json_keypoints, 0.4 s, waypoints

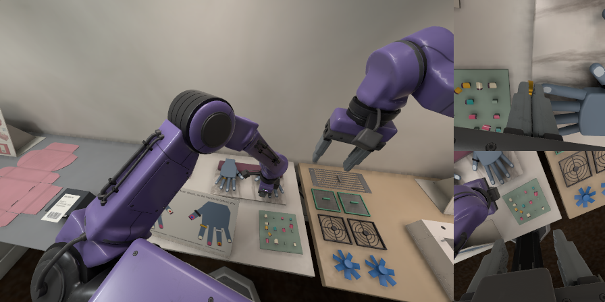R 446 -112 419, 0 0 -100, 0 -100 0, 60. L 481 15 95, 0 0 -100, 99 10 0, 5. Base. Camera 123 31 705, 63 27 -73, 40 -92 0
{"right": {"points": [446.8, -111.6, 539.5, 446.3, -71.5, 419.5, 446.1, -151.5, 419.5]}, "left": {"points": [481.2, 14.4, 215.4, 493.5, 16.1, 95.4, 468.1, 13.5, 95.5]}, "base": [0.0, 0.0, 0.000]}

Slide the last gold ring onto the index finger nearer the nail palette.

{"right": {"points": [447.1, -110.7, 539.7, 446.6, -70.6, 419.7, 446.4, -150.6, 419.7]}, "left": {"points": [480.1, 8.7, 201.6, 490.3, 9.3, 81.6, 470.0, 7.3, 81.6]}}
